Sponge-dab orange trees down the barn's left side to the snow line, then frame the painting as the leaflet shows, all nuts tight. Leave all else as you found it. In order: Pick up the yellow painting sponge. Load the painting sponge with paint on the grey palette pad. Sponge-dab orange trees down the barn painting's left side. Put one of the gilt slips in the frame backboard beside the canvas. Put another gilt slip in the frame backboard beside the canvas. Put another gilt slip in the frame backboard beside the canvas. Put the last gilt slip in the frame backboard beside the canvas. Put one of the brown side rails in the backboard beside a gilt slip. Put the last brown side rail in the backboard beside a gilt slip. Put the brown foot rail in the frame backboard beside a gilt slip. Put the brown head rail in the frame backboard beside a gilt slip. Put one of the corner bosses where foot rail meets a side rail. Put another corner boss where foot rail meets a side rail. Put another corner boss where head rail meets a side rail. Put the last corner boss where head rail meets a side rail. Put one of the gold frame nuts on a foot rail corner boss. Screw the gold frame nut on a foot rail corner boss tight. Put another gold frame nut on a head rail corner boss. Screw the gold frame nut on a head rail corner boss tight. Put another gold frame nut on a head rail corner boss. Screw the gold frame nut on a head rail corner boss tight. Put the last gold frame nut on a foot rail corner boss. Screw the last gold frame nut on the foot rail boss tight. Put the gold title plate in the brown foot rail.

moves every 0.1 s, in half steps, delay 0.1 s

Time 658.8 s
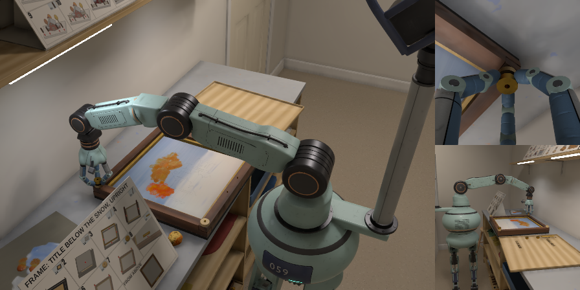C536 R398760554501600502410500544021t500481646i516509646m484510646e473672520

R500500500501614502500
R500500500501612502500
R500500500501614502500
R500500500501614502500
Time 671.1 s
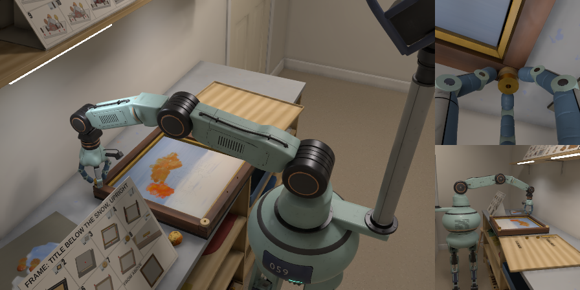C536 R398760554501600502448502414032t500476647i521512646m479512646e473672520

R500500500499386498500
R500500500499386498500
R500500500499384498500
R500500500499394498500
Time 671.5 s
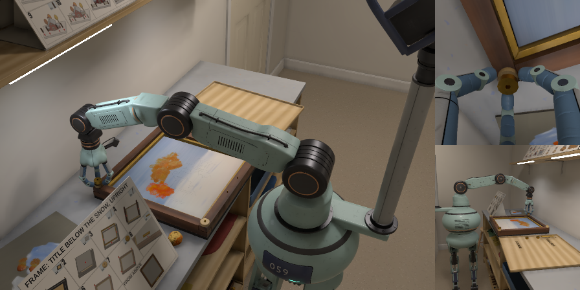C536 R398760554501600502533501406032t500476647i521512646m479512646e473672520

R500500500500434500500
R500500500500476500500
hold
hold
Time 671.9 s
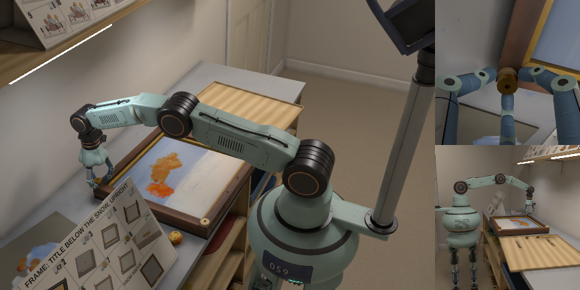C536 R398760554501600502576500435032t500476647i521512646m479512646e473672520

Rt500505500i496498500m504498500
hold
Rt500505500i496498500m504498500
Rt500501500i499499500m500499500
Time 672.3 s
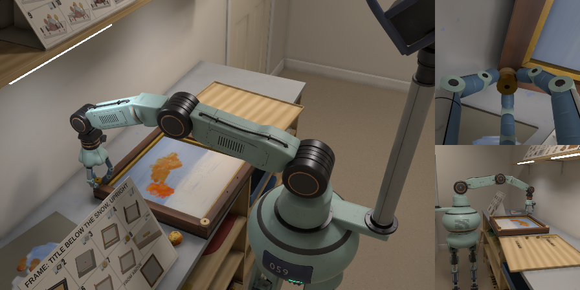C536 R398760554501600502575500434024t500480647i517510646m482511647e473672520

Rt500504498i496497498m504497498
Rt500505498i494496497m506496497
R500500500500508500500t500504498i496498498m505497498
R500500500501548502500t500504498i496498498m506497497
R500502500501592502500t500505498i494497498m507496497
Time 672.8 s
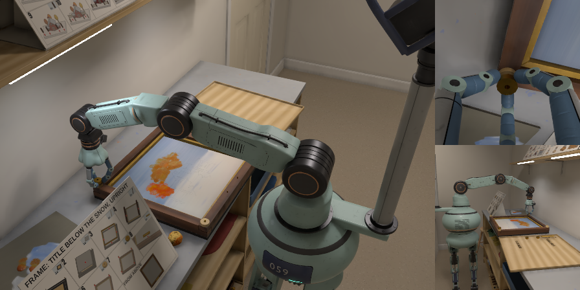C536 R398760554501600502570500429022t500481646i516509646m483511646e473672520

R500500500501610502500t500505498i492497497m508494496
R500500500501614502500t500506497i491497496m508493496
R500500500501614502500t500507497i490496495m509492495
R500500500501614502500i489496495m510492495
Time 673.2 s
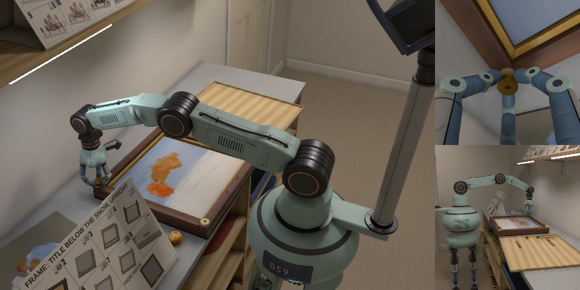C536 R398761554501600502495502400021t500482646i516508646m484511646e473672520

R500500500501614502500t500507497
R498500501501614502500m509491495
R498500501501616502500i489497495
R499500503499616503500
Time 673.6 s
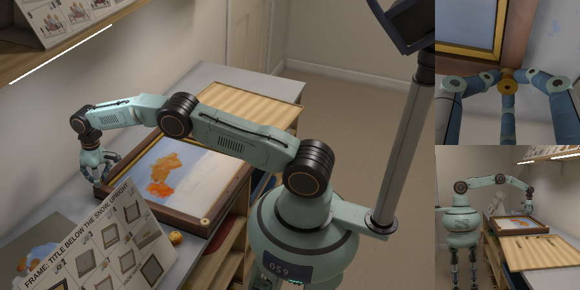C536 R398761554502600502420503440020t500482646i516508645m484510646e473672519

R499500503499616503500
R499500503501614502500
R499500503501614502500
R502500503501614502500
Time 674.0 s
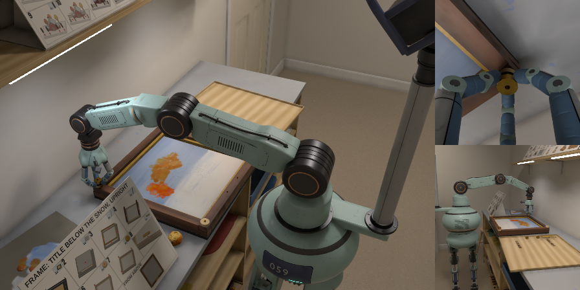C536 R398761554502600502403501523020t500482646i516508645m484510646e473672520

R502500503501614502500
R502500503501614502500
R502500503501616502500
R502500503501614502500i488498495
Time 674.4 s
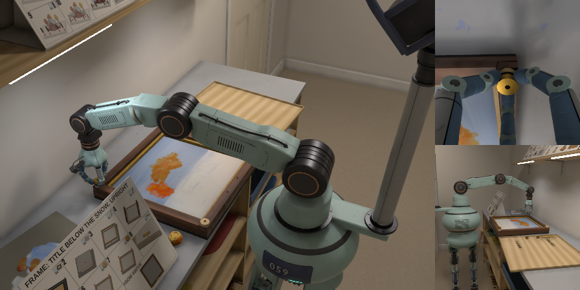C536 R398761554501600501456499590020t500482646i516508645m484510646e473672520

R502500503503614501500
R504498502503614501500
R503498501501616502500
R503500501501616502500
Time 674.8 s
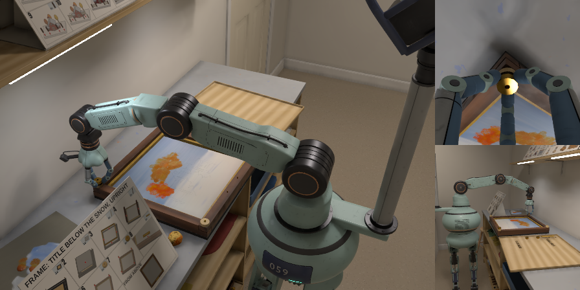C536 R398761554501600502540498592020t500482646i516508645m484510646e473672520

R503500501501616502500
R503498501501614502500
R503498501501614502500
R503500501501606502500
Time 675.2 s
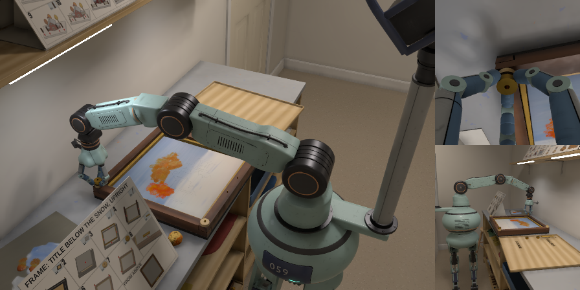C536 R398761554501600502596498527020t500482646i515508645m484509646e473672520

R502498499501566502500
hold
hold
hold
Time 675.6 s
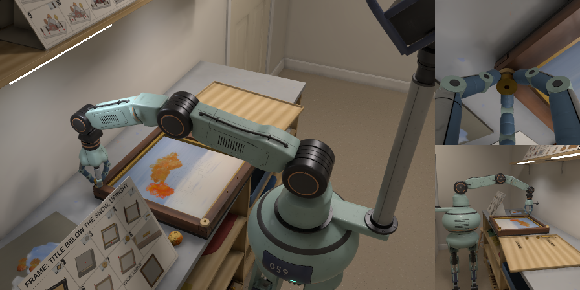C536 R398761554501600502599499488020t500482646i515508645m483509646e473672520

Rt500504499i494499498m505496498
Rt500501500i499500500m501500500
Rt500498500i502501500m498501500
Rt500497500i503502500m497502500
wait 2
Rt500499500i501501500
Rt500498500i502501500
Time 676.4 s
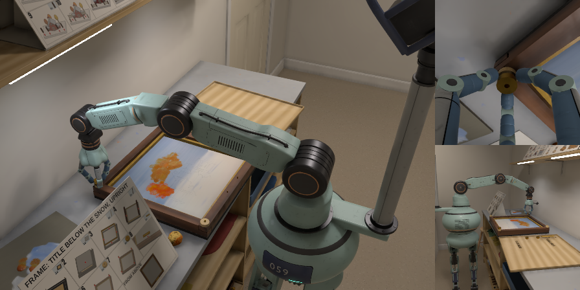C536 R398760554501600502599499488028t500478646i519510646m480511646e473671520

R500502500499474498500i502501501m499501500
R500502500499428498500i502501501
R500500500499398498500t500499500
R500498500499388498500
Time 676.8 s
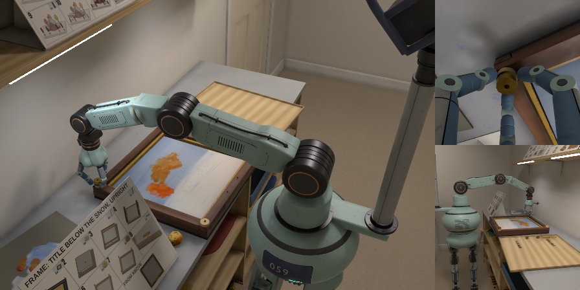C536 R398761554501600502594498534032t500476646i521512647m479512646e473672520

R500500500499386498500
R500500500499384498500
R500500500499384498500
R500500500499386498500
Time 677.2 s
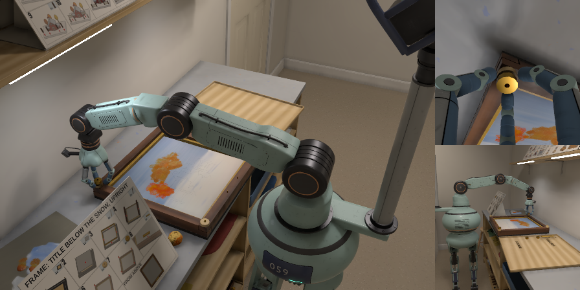C536 R398761554502600502534498594032t500476646i521512647m479512646e473672520

R500500500499384498500
R500500500499386498500
R500500500499386498500
R500500500499388498500
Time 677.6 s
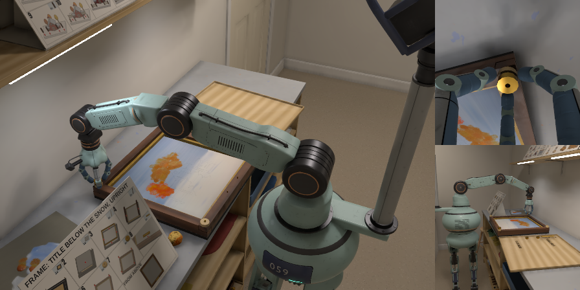C536 R398761554501600502459499591032t500476646i521512647m479512646e473672520

R500500500499388498500
R500500500499386498500
R500500500499386498500
R500500500499384498500
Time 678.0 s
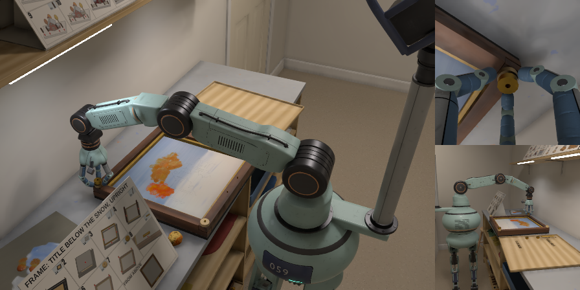C536 R398761554501600502404500527032t500476646i521512647m479512646e473672520

R500500500501386497500
R500500500501384497500
R500500500498386497500
R500500500498388497500
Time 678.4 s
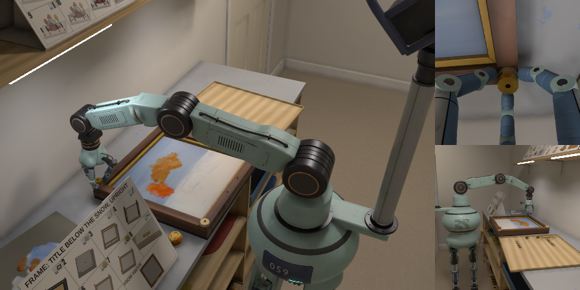C536 R398760554501600502424502435032t500476646i521512647m479512646e473672520

R500500500499386498500
R500500500500386500500
R500500500500388500500
R500500500499386498500
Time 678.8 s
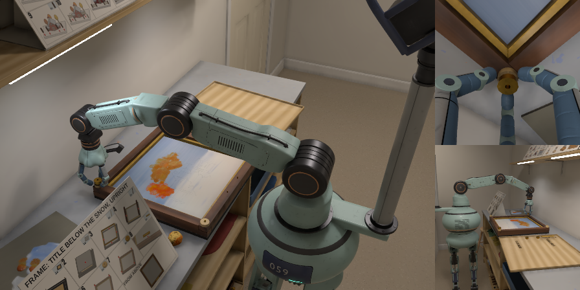C536 R398761554501600502490502400032t500476646i521512647m479512646e473672520

R500500500501386497500
R500500500501386497500
R500500500499412498500
R500502500499458498500
